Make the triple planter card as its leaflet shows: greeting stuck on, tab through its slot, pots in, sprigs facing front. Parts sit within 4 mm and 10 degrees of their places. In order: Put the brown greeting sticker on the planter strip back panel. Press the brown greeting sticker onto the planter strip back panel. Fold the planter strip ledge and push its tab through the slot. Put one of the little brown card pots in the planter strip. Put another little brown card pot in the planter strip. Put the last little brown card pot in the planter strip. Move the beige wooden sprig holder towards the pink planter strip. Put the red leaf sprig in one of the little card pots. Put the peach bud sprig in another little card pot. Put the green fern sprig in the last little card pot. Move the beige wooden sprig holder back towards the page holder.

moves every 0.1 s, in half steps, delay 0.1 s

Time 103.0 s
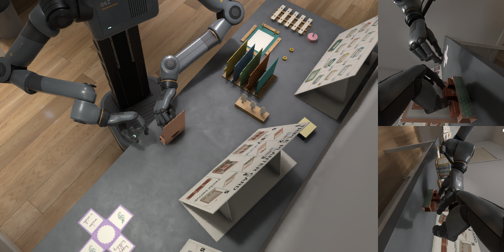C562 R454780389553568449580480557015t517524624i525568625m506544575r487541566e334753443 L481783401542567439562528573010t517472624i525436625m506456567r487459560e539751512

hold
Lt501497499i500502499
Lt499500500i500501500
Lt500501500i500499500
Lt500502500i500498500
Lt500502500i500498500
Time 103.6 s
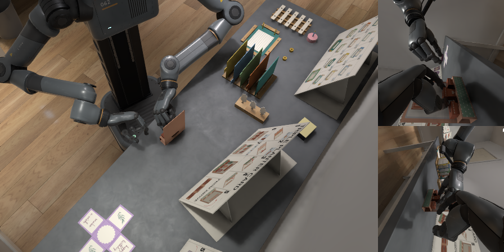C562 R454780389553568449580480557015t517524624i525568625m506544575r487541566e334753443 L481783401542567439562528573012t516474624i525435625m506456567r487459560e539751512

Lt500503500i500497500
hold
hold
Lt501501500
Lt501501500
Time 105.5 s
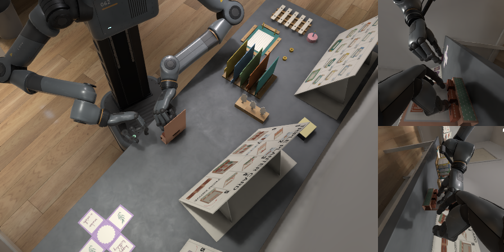C562 R454780389553568449580480557015t517524624i525568625m506544575r487541566e334753443 L481783401542567439562528573017t517477624i525432625m506456567r487459560e539751512

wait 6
L498482502
L496466508
L490462524t500499500m500500503r500501503
L489462540502500502500m500500505r500501505e516480512
L513462552508500506500m500500506r500501505e531460533
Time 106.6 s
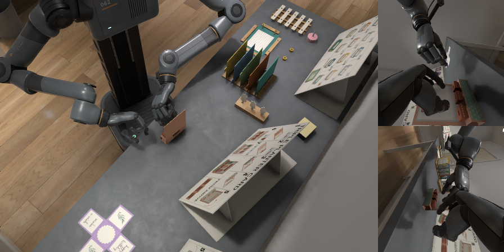C562 R454780389553568449580480557015t517524624i525568625m506544575r487541566e334753443 L479777405542567439562528573016t517477624i525432625m506456568r487459561e541749512

L545464559516500508500m500500505r500500504
L561468561518502510500
L561468561518502510500
L555470555516500510500r500500501
L545474545514500508500e521412558
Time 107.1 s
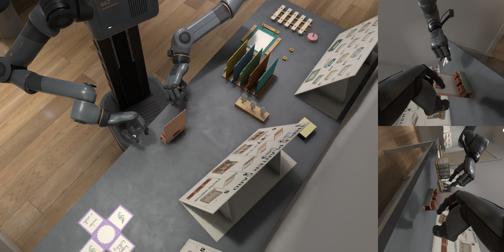C562 R454780389553568449580480557015t517524624i525568625m506544575r487541566e334753443 L492768421535578448561523576016t517476624i525432625m506456574r487460566e551733528

L529482531510502504500e516390526
Re500500500 L520488518506502502500e510374502
L518492512504500504500e500384498
L514496508504498504500e496424498
hold
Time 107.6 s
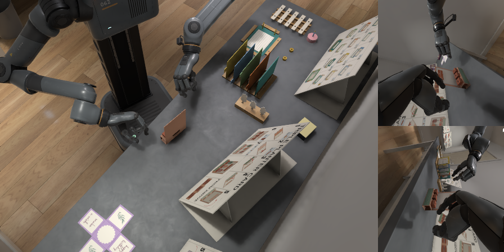C562 R454780389553568449580480557015t517524624i525568625m506544575r487541566e334753443 L499764428531583453561521577016t517476624i525432625m506456574r487460567e554705535

hold
L500500500
hold
Lt500503501i500495501m500500504
Lt500513502i501484502m500499518r500501511
Lt500526501i503473501m500480540r500490538
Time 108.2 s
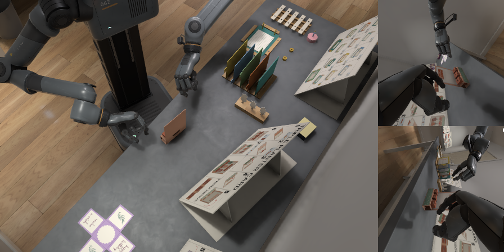C562 R454780389553568449580480557015t517524624i525568625m506544575r487541566e334753443 L499764428531583454560520577019t517478624i526429626m506457577r487460567e554701535

Lt500531498i503472499m500450544r498462552
Lt500525496i502478496m500440530r495436541
Li501488497m500455511r495443518
Lm500478500r497472502
Lr499488498
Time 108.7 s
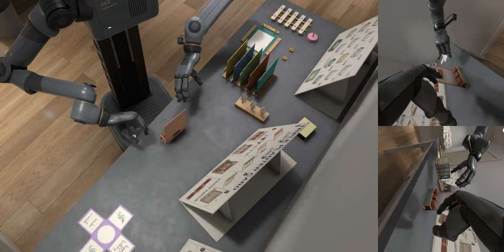C562 R454780389553568449580480557015t517524624i525568625m506544575r487541566e334753443 L499764428531583454560520577096t517512622i529395624m506397625r483400623e554701535

Lm500498500
hold
hold
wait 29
L504500500t500497501
L522500498506500502500t500487502i499506501m500506500r501506500
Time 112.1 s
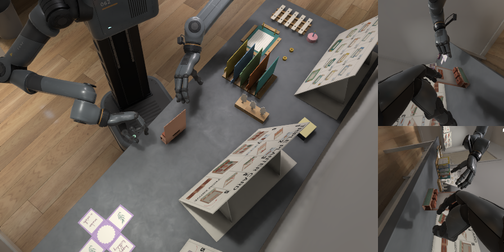C562 R454780389553568449580480557015t517524624i525568625m506544575r487541566e334753443 L499764428531583454560520577096t517513622i529394623m506393625r482393621e554701535

L546500497512500506500t500482502i499511501m500511500r501511500
L570500493516502510500t500485501i499511501m500511500r501511500
L584502491520502512500t500489500i499512500m500511500r501511500
L578500493518502512500t500491500i499512500m500512500r501512500
L564500493516500510500t500494500i499511500m500512500r501511500
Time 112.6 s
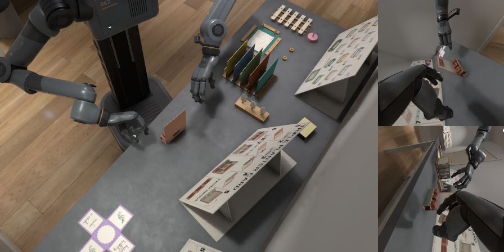C562 R454780389553568449580480557015t517524624i525568625m506544575r487541566e334753443 L516765427524591465560514579069t517493624i528409625m506407625r483408621e552693539

L558500495514500510500t500496500i500501500m500501500r501506500
L556500495514500508500t500500499i500501500m500501500r500501500
L554500495514500506500t500501500m500501500r500503500
L550502497512500506500t500497500i500504500m500504500
L548502497512500506500t500499500i500501500m500501500r500501500
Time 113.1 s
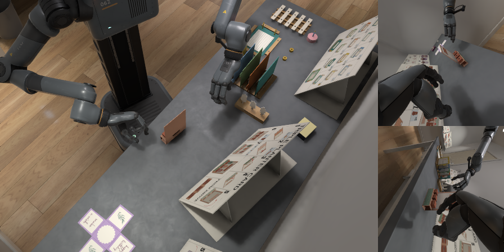C562 R454780389553568449580480557015t517524624i525568625m506544575r487541566e334753443 L531765426516596476560510580058t517489623i527416625m506415625r484417621e549681535

L550502497514500508500m500501500r500501500e508522490
L572502495518502510500t500495500i500503500m500502500
L594504494524502514500t500499500i500501500m500501500
L594508492524502516500t500495500i500503500m500502500
L580514491520502514500t500503500i500500499
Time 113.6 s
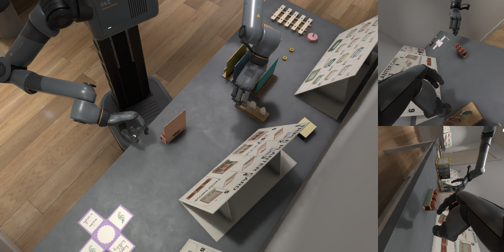C562 R454780389553568449580480557015t517524624i525568625m506544575r487541566e334753443 L550765425505600492560503580051t517485624i527419625m506417625r484418621e551686530

L560528495512500508500i500499500
L542540499506500502500i500499500
L528544502
L520540502e500514486
L512524502
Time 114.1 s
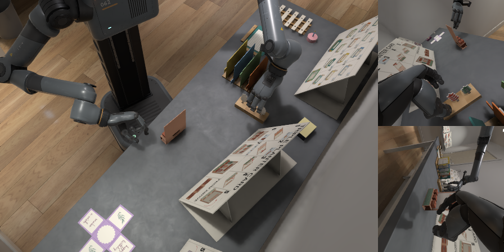C562 R454780389553568449580480557015t517524624i525568625m506544575r487541566e334753443 L562775424500600500561500579053t517488624i527418625m506418625r484418621e552694519

L504508500
hold
hold
hold
L500500500
hold
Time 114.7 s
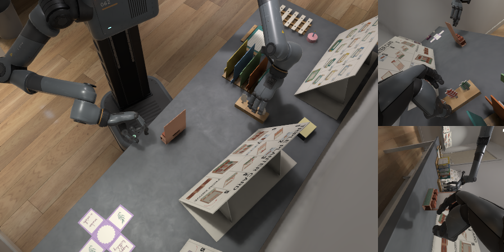C562 R454780389553568449580480557015t517524624i525568625m506544575r487541566e334753443 L563777424500600500561500580053t517488624i527418625m506418625r484418621e552695518

hold
L500518498
L500536496
L500544496
L502540496
L500534498
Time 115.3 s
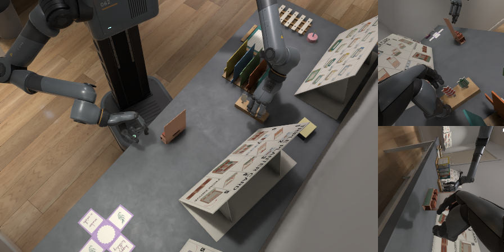C562 R454780389553568449580480557015t517524624i525568625m506544575r487541566e334753443 L563783424500600500561500580053t517488624i527418625m506418625r484418621e552698516

L500528500
L500522500
L500522502500502500500
L500522500e498508490
L500522500e496502490
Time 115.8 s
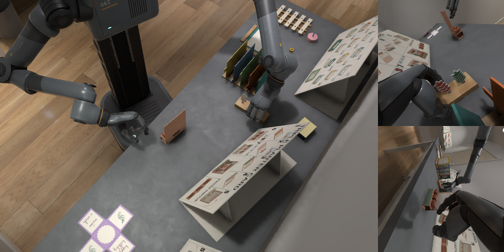C562 R454780389553568449580480557015t517524624i525568625m506544575r487541566e334753443 L563791424500600500561500579053t517488624i527418625m506418625r484418621e552703514

Le500506496
hold
L500500500
hold
Lt500497500i500503500m500503500r500503500
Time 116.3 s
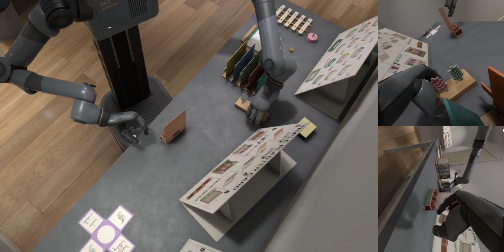C562 R454780389553568449580480557015t517524624i525568625m506544575r487541566e334753443 L563794423500600500561500579053t517488624i527418625m506418625r484418621e552704513

Lt500491500i499508500m500509500r501508500
Lt500488500i499512500m500513500r501512500
Lt500489500i499511500m500511500r501511500
Lt500498500i500499500m500499499r500501500
Lt501490498i500500499m500498498r500500499
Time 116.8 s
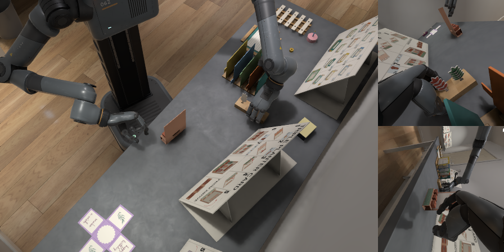C562 R454780389553568449580480557015t517524624i525568625m506544575r487541566e334753443 L563794423500600500561500579040t517484624i526427625m506427626r485428622e552704513

Lt501483496i500503498m500499498
Lt501485497i500506499m500503499r500503499
Lt500485497i499511498m500507499r500502499
hold
hold
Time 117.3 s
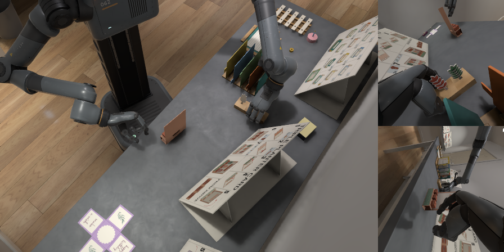C562 R454780389553568449580480557015t517524624i525568625m506544575r487541566e334753443 L564794423500600500561500579039t517480623i526425624m506425624r485425621e552704513

Li499509499r500502500
hold
hold
Le502510510
Le504524520
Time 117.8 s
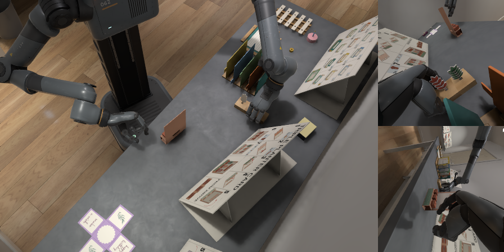C562 R454780389553568449580480557015t517524624i525568625m506544575r487541566e334753443 L563794423500600500561500579039t517481623i526425625m506425624r485425621e552704513

Le504530524
Le504532524
Re502500500 L500498500500500498500e504542526
Le503556534
Le502550522
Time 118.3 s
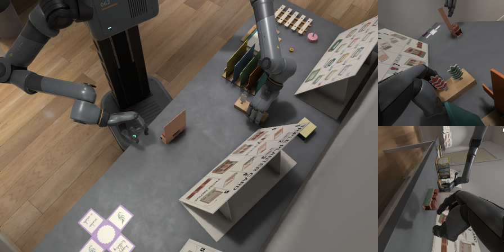C562 R454780389553568449580480557015t517524624i525568625m506544575r487541566e334753443 L563794423500600500561500579039t517481623i526425625m506425624r485425621e553711517

Le498540516
L500490500
L500470498
L496466498500496500500
L490474502500490500500
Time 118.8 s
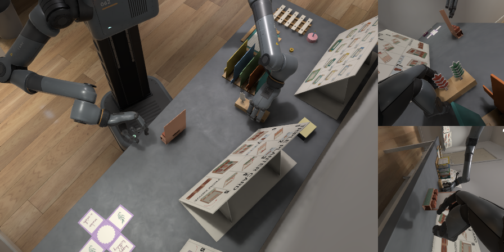C562 R454780389553568449580480557015t517524624i525568625m506544575r487541566e334753443 L564790423500600500561500579039t516481623i526425625m506425624r485425621e553718521

L482486502500480500500
L476494502500472500500
L472498500498466500500
L470498499498464500500
L468498501500464500500
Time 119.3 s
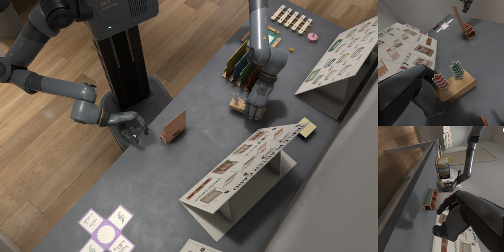C562 R454780389553568449580480557015t517524624i525568625m506544575r487541566e334753443 L558788423501600500540500592039t516481623i526425625m506425624r485425621e554713528

L468498501500464500500
L468498501500464502500
L468498501500462502500
L470500503498462500500
L470500503498464500500
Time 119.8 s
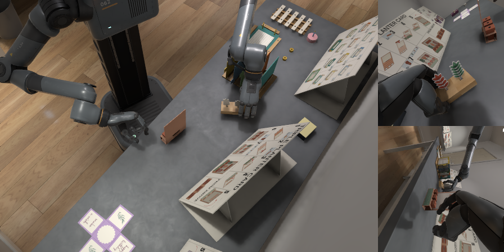C562 R454780389553568449580480557015t517524624i525568625m506544575r487541566e334753443 L550787424500600501507499600039t516481623i526425625m506425624r485425621e554710533

L472498504500464500500
L472498504500462500500
L474498506498462500500
L476498506498464500500
L480498508500464500500
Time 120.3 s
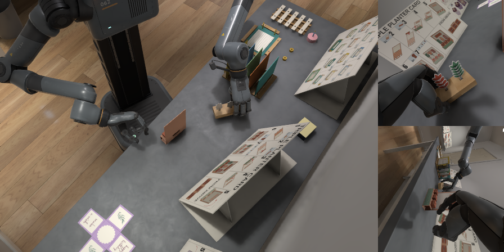C562 R454780389553568449580480557015t517524624i525568625m506544575r487541566e334753443 L542787425500600500473500596039t516481623i526425625m506425624r485425621e554715535

L480500508500464500500
L478500510500464502500
L480498510500464500500e498516482
L480498510500462500500e498516478
L480500510500464500500e498516478
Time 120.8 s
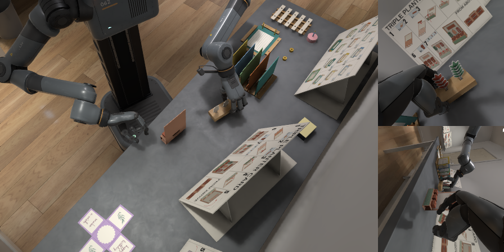C562 R454780389553568449580480557015t517524624i525568625m506544575r487541566e334753443 L537787428500600500441500581039t516481623i526425625m506425624r485425621e554720533

L480500510500464500500
L480500512500464500500
L480500512500464500500
L480500510500464500500
L482500508500468500500t502485497m500505499
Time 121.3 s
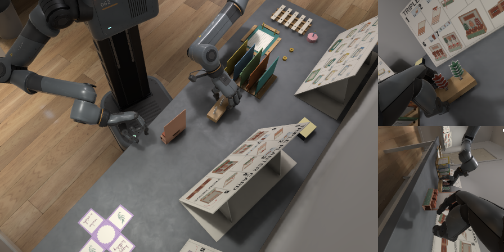C562 R454780389553568449580480557015t517524624i525568625m506544575r487541566e334753443 L531787431500600500417500556039t516481623i526425625m506425624r485425621e553726527

L488504506500474500500
L492512504500482500500
L494524504
L496522504
L498510502
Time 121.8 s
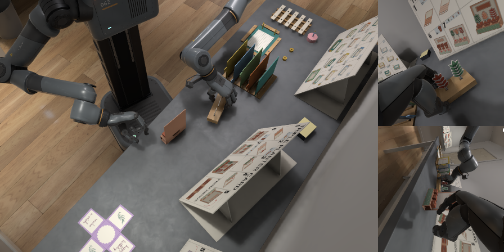C562 R454780389553568449580480557015t517524624i525568625m506544575r487541566e334753443 L528791432500600500409500541039t517481623i526425625m506425625r485425621e551732522

L500502500500500500500
hold
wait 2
L500502500
L500506500
L500508500
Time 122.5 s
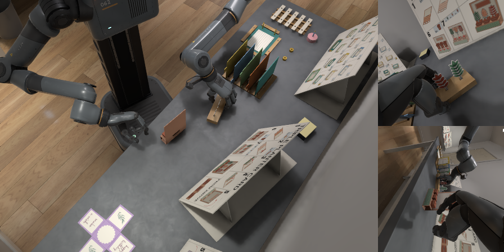C562 R454780389553568449580480557015t517524624i525568625m506544575r487541566e334753443 L528792432500600500409500541039t517481623i526425625m506425625r485425621e551732522

L500506500
L500504500
L500504500e502494500
L498504502
hold
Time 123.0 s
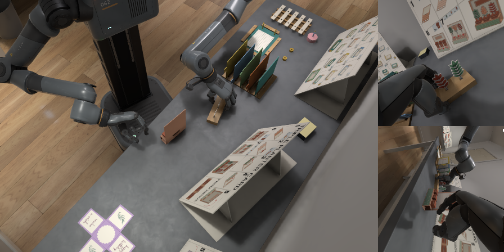C562 R454780389553568449580480557015t517524624i525568625m506544575r487541566e334753443 L528794432500600500409500541039t517481623i526425625m506425625r485425621e550733522

L500504500
L500504500
L500504500
L500504500
L500500500
hold
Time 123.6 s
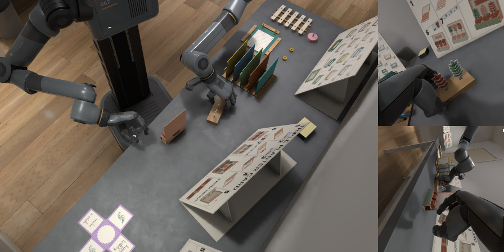C562 R454780389553568449580480557015t517524624i525568625m506544575r487541566e334753443 L528794432500600500409500541039t517481623i526425625m506425625r485425621e550733521

hold
hold
hold
hold
hold
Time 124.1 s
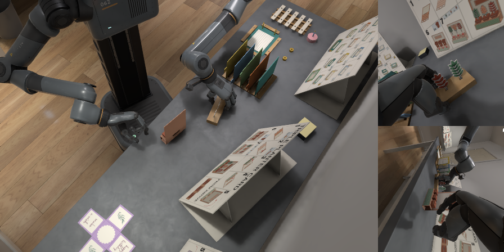C562 R454780389553568449580480557015t517524624i525568625m506544575r487541566e334753443 L528794432500600500409500541039t517481623i526425625m506425625r485425621e550733521

hold
L500498500t500485497
hold
hold
hold
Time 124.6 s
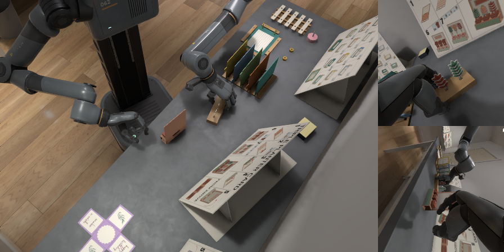C562 R454780389553568449580480557015t517524624i525568625m506544575r487541566e334753443 L528794432500600500409500541039t517481623i526425625m506425625r485425621e550733521

Lt500492499i500505499m500502500r500501500
Lt501500500i500499500m500501500r500501500
Lt500501500m500499500r500499500
Lt500501500i500498500m500498500r500498500
Lt500501500i500498500m500497500r500497500
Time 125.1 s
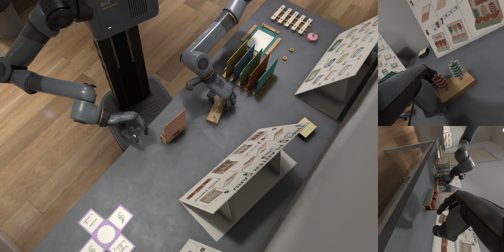C562 R454780389553568449580480557015t517524624i525568625m506544575r487541566e334753443 L528794432500600500409500541042t517483623i526424625m506424625r485425621e550733521

Lt500502500i500497500m500497500r500497500
Lt500505500i500495500m500495500r500495500
hold
hold
hold
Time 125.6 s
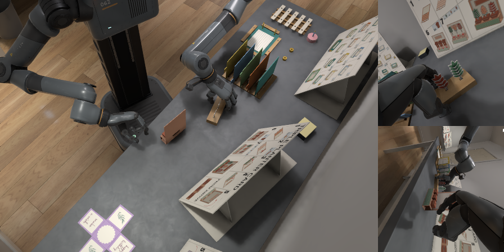C562 R454780389553568449580480557015t517524624i525568625m506544575r487541566e334753443 L528794432500600500409500541053t517488623i527419625m506418625r484419621e550733521

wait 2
R502478502t500505500i500496500 L500480502
R504458506 L500458502
R518458518506508500500i500496500 L500440500
R533470531514516502500t500501500 L500430500
R543482539520524502500t500504499i500495499m500500498r500500498 L506434504500506500500
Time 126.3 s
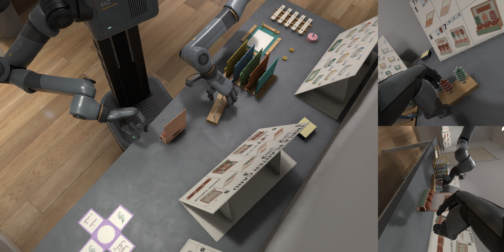C562 R456774390552569449581479554009t517528624i525565625m506544575r487541566e335753442 L528786432500600500409500541053t517488623i527418625m506418625r484419621e551730522

R549490543522528500500t499500500i500499500m500500501r500500501e556568517 L514444508500514500500
R553494547524530500500t500504499i500497499m500500499r500500499e572576523 L524452514502524500500
R555496549524530500500t500500501i500501501m500500501r500500501e580570523 L532458521502532500500
R555496547524530500500t500501500i500499500e584562523 L534462523500534500500
R557498545526530500500t500503499i500497499m500500498r500500498e590554522 L534462521500534500500
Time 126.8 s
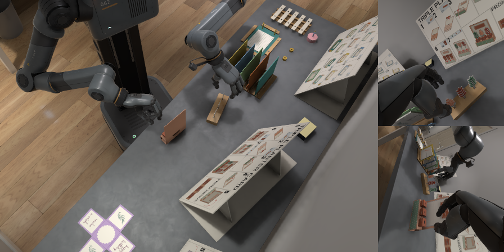C562 R469772403539580454592472528004t517531623i525561624m506544574r487541566e351769445 L533771435500600500417500556053t517488623i527418625m506418625r484419621e554719531

R559498541524528500500t500499500i500501500m500500501r500500501e592544520 L534460521500536500500
R561498539524528500500i500501501m500500501 L532462521500534500500
R561498537524530496500t500498501i500502501 L530464519500532500500
R563500533522528492500 L528468516500528500500
R566500529520528488500e570516529 L522474514500522502500
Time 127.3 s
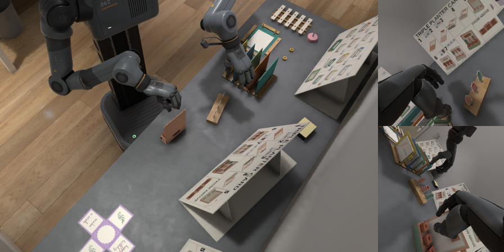C562 R486771415528590465595469495005t517530623i525562625m506543575r487541567e376780451 L542761441500600500439500579053t517488623i527418625m506418625r484419621e552704549

R568498527520528486500e558506511 L514482508500516500500
R568500525520528484500e548496491 L508490504500508500500
R570500523520528484500e548492483
R572500521520528484500e552490481
R572500521520528484500e554486481
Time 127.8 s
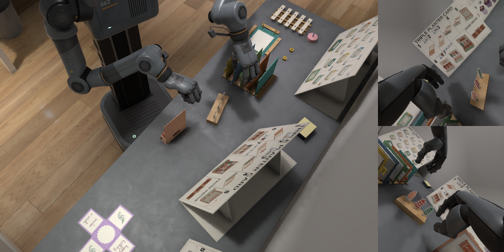C562 R504771423530592475585462464005t517531624i525562625m506544575r487541567e392781453 L545757443500600500450500586053t517488623i527418625m506418625r484419621e549697554

R566502519518528484500e550484481
R558502515518526484500e544482481
R548504513516522486500e536482481
R536508511510514490500e526484480
R524520506504506496500e510486476
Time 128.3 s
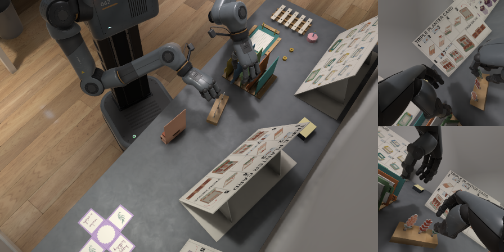C562 R522772428537591482568460438005t517531624i525562625m506544575r487541567e405777448 L545757443500600500450500586053t517488623i527418625m506418625r484419621e549697554

R514528504502502498500e498488472
R506520502e496492480
R500508500
hold
hold
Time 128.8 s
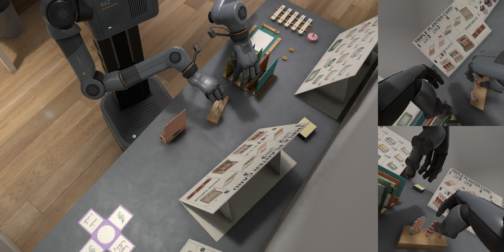C562 R525777429539591483565460435005t517531624i525562625m506544575r487541567e406774442 L545757443500600500450500586053t517488623i527418625m506418625r484419621e549697554

hold
R500508496506498498500e494498494
R500514492512496494500e484498486
R498518490512496494500e482496484
R498518492510498496500e484496484
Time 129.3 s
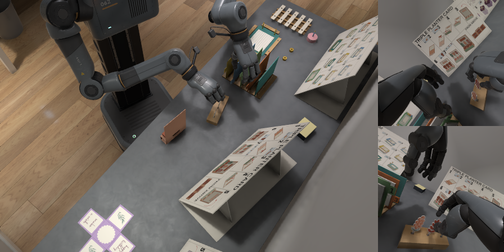C562 R525778429541591487565462434005t517531624i525562625m506544575r487541567e404774441 L545757443500600500449500586053t517488623i527418625m506418625r484419621e549697554

R498520498e488494486
R498520502e490496488
R494514504e490498494
R490508504
hold
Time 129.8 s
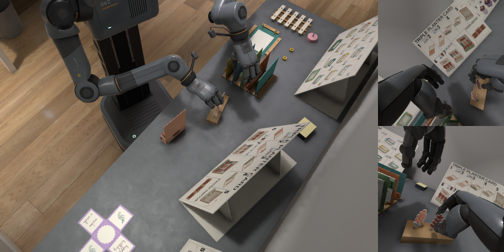C562 R524783428542590492565464433005t517531624i525562625m506544575r487541567e401773438 L545757443500600500449500586053t517488623i527418625m506418625r484419621e549697554

hold
hold
Rt500501500
Rt501505499
hold
Rt501505499
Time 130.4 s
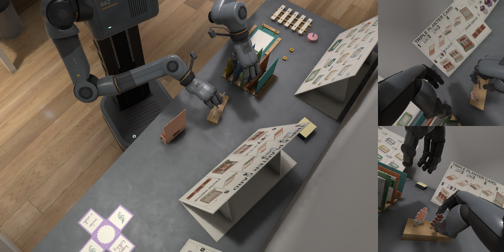C562 R524784428542590492565464433004t517532624i525562625m506544575r487541567e400773438 L545757443500600500449500586053t517488623i527418625m506418625r484419621e549697554

Rt501505498
Rt501505498
Rt501505498
Rt501505498
Rt501505498
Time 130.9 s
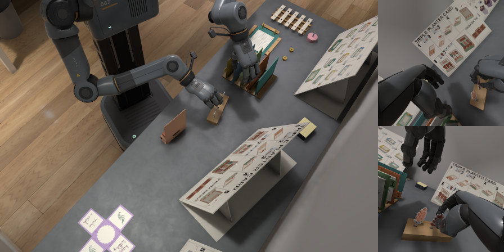C562 R524784428542590492565464433000t519540621i525562625m506544575r487541567e400773438 L545757443500600500449500586053t517488623i527418625m506418625r484419621e549697554

Rt501505498
Rt501505498
Rt501505498
hold
Rt501503499
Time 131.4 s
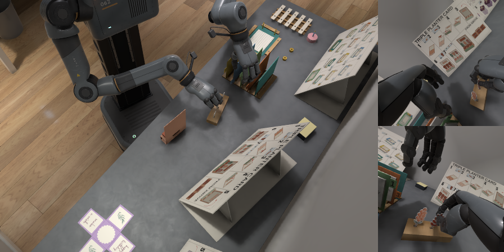C562 R524784428542590492565464433000t520547618i525562625m506544575r487541567e400773438 L545757443500600500449500586053t517488623i527418625m506418625r484419621e549697554

hold
hold
Rt500502500
hold
hold
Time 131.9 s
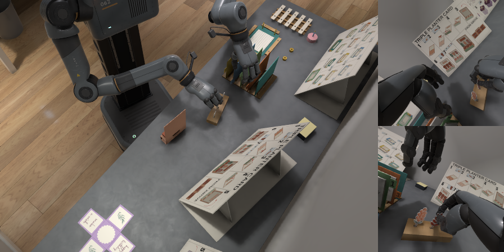C562 R524784428542590492565464433000t521549618i525563625m506544575r487541567e400773438 L545757443500600500449500586053t517488623i527418625m506418625r484419621e549697554

hold
R500488500
R500476500
R500468500
R498464500
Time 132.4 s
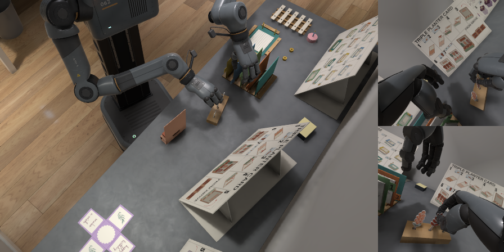C562 R524780428542590492565464433000t520549618i525563625m506544575r487541567e401773438 L545757443500600500449500586053t517488623i527418625m506418625r484419621e549697554

R494452500
R486444500
R456452491498508500500e482498490
R424468485496516498500e454508495
R406486480494518498500e434514503
